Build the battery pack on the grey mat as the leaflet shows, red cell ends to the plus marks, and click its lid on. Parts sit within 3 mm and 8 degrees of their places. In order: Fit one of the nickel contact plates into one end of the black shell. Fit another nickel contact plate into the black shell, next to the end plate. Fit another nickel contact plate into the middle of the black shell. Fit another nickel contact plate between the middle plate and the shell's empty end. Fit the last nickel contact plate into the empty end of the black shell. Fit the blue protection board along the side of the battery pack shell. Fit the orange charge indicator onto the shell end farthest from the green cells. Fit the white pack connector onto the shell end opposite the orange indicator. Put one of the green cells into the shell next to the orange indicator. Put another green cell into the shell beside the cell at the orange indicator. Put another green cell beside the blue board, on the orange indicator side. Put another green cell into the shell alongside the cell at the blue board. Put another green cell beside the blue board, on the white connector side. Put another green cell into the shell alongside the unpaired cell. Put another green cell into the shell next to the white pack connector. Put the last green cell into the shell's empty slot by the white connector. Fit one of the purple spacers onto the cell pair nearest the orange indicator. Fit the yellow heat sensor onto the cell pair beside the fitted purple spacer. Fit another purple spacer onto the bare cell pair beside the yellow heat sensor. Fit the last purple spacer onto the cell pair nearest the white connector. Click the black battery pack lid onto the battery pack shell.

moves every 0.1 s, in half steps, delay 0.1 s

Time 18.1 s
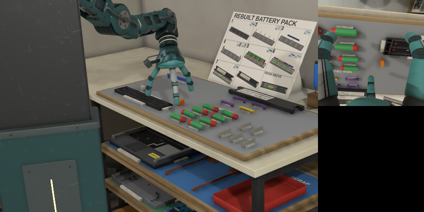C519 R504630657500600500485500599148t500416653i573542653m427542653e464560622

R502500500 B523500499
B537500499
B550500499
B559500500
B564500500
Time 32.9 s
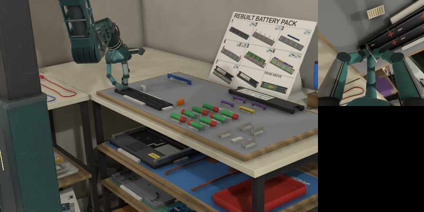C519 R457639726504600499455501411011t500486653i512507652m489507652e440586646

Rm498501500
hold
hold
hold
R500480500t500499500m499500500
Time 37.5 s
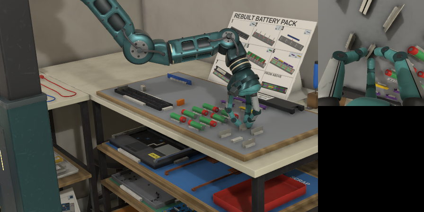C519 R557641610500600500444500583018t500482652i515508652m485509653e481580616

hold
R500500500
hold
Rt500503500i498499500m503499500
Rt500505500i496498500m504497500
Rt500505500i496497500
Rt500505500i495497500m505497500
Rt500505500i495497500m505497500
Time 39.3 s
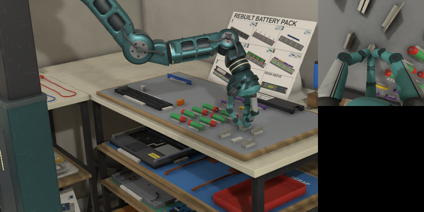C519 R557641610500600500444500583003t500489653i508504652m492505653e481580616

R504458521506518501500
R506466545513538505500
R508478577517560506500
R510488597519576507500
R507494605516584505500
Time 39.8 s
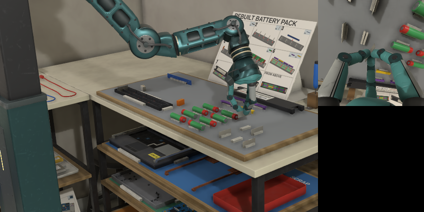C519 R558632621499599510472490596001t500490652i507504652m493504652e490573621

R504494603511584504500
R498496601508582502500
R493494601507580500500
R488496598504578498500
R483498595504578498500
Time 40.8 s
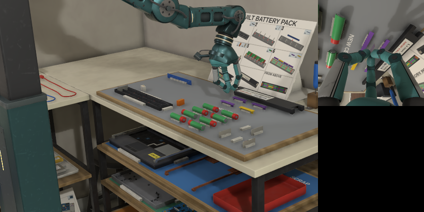C519 R551631671518598509589480540001t500490652i507504652m493504652e498556644

R435500578501578510500
R422500575499576513500
R412500573498572515500
R400500570498566515500
R388502566496560514500
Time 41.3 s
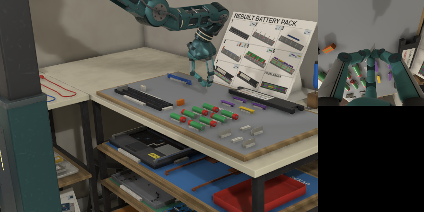C519 R531631691510599497597490476001t500490652i507504652m493504652e488563650

R378502560497554510500
R373502552496550507500
R371504544498544503500
R369504540502540501500
R367506535505538499500
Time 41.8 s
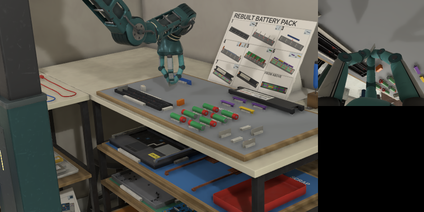C519 R499631705501600491577494437001t500490652i507504652m493504652e467578648

R371506528508536498500
R384506522510530499500
R405508515511524502500
R441520509509516501500
R474530505
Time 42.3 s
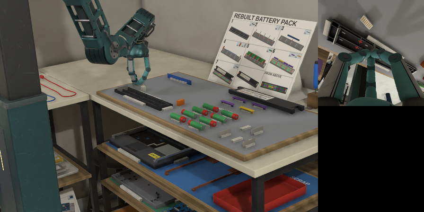C519 R470633711500600499558499418001t500490652i507504652m493504652e450587639

R495524501502502501500
R500510500
hold
hold
R498500499
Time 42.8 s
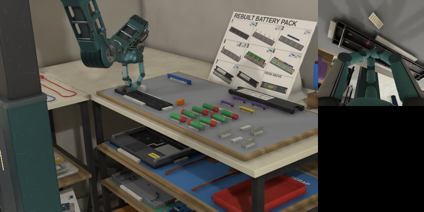C519 R468637711500600500556500417001t500490652i507504652m493504652e449588638

R500502500503500499500
R500504500
R502504501
R500504500
hold
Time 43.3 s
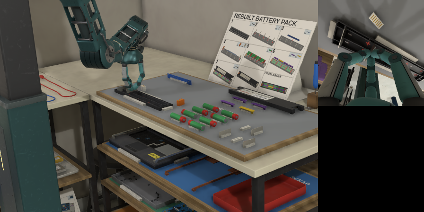C519 R468638711501600501556501417001t500490652i507504652m493504652e449588637

hold
hold
R500502500
R500504500
R498506499
R497506498
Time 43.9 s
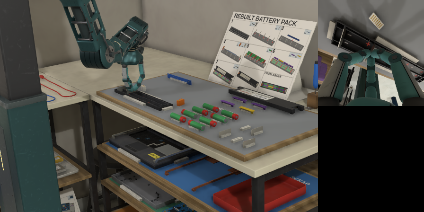C519 R468638711501600501556501417001t500490652i507504652m493504652e449588637

R497506498
R498504499
hold
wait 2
Rt500503499i498498499m502499499
Rt500501500i499500500m501500500
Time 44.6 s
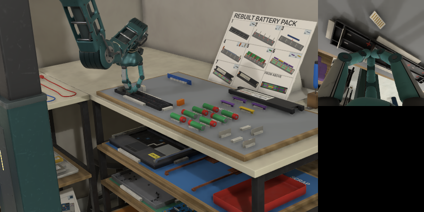C519 R467639711501600501556501417001t500490652i507504652m493504652e449588637

Rt500499500i501501500m499501500
Rt500498500i502501500m498501500
Rt500498500i502501500m498501500
Rt500497500i503502500m497502500
Rt500496500i505503500m495503500
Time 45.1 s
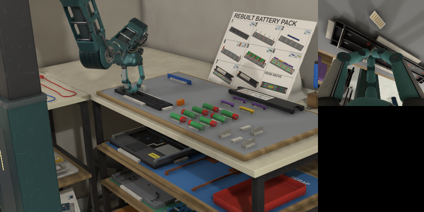C519 R467639711501600501556501417006t500487653i509505652m491505653e449588637

hold
hold
Rm498501500
Ri501501500
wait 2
R501480498t500499499i501501500
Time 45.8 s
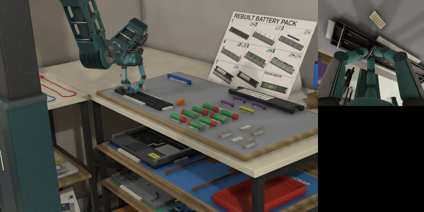C519 R467639711501600501556501417016t500483653i514508652m486508652e449588637

R502460497501496498500
R514456485504480486500m499500500
R527468467505460473500
R541482450505442461500
R550490439505430456500
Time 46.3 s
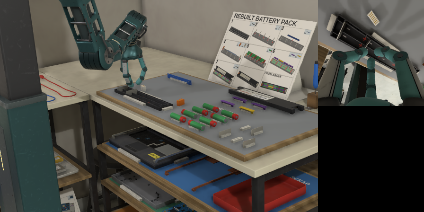C519 R472631707513599505571495429018t500482652i515509652m485509652e448590633

R556494433503424453500
R556496433501424452500
R555496432497424451500
R555498432493428454500
R553498434489432456500
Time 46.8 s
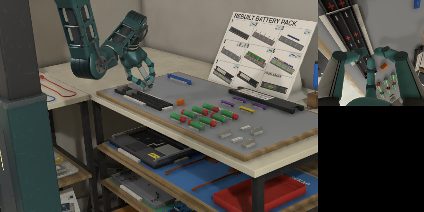C519 R486629690542587527591460486018t500482652i515509652m485509652e442593619

R553500434486434457500
R551500435481436458500
R549500434476438462500
R549498434471440466500
R550498432466440468500
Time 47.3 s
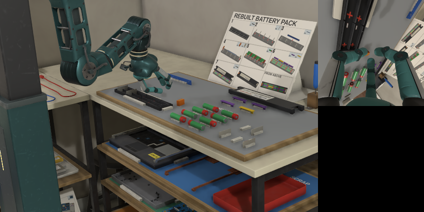C519 R499629674550575543564435541018t500482652i515509652m485509652e437593611

R551500430461440472500
R552500429457442479500
R554498425453444488500
R556498419449446495500
R560498412447448503500
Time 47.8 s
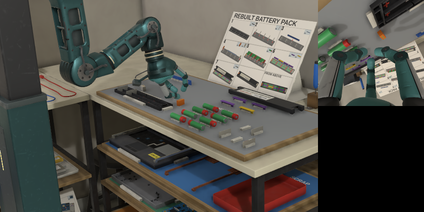C519 R512628655541582540518450584018t500482652i515509652m485509652e440593613

R562498404447450510500
R567498396450452517500
R571500386453454521500
R572500380461458523500
R574502377468460523500
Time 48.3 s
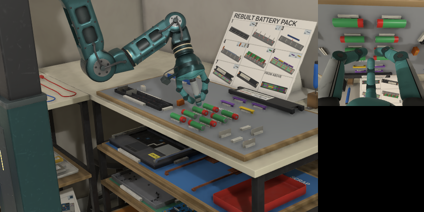C519 R527629628516598514481489597019t500482652i515509652m485509652e457590617

R574502377475464518500
R574504377482468515500
R570506379489472510500
R569508381493474503500
R562508393497478498500
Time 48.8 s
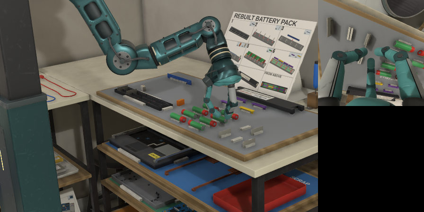C519 R544630596498600501454498589019t500482652i515509652m485509652e474585610

R553510411499482497500
R538516437500488496500
R524520463
R512514484499498495500
hold
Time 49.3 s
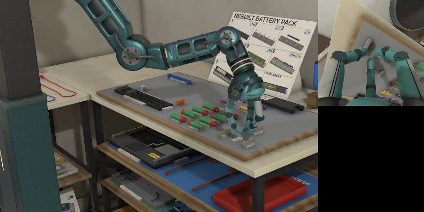C519 R554634578499600500444499583019t500482652i515509652m485509652e480581603

hold
hold
R501508498
R501516498500498500500
R501520498
